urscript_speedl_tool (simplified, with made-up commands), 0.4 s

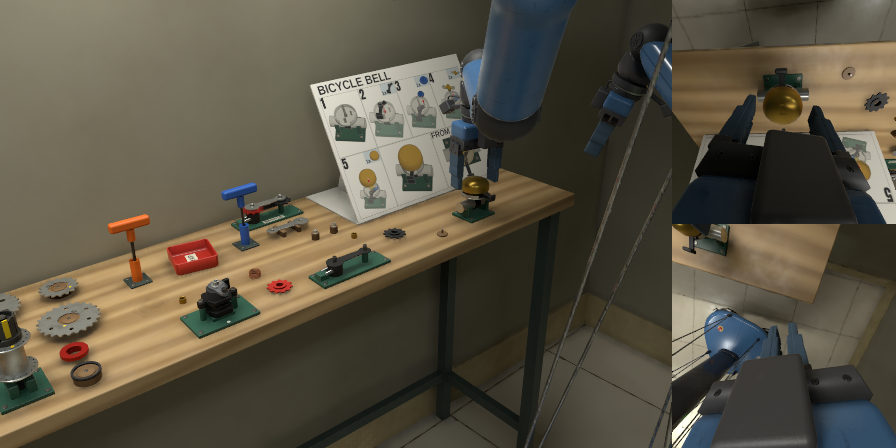R 505 470 1306, -30 94 16, 45 0 89, 14. L 263 521 1288, 0 100 0, -92 0 -40, 76. Base. Camera 603, -2 43 90, 100 4 0

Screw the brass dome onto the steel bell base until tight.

right: speedl(in_tool([0.000, 0.000, 0.000, 0.00, 0.00, 0.00]), a=5)
right: rq_move(218)
left: speedl(in_tool([0.066, -0.016, -0.116, 0.00, 0.00, 0.00]), a=5)
left: rq_move(48)
set_base([0.000, 0.000, 0.000])
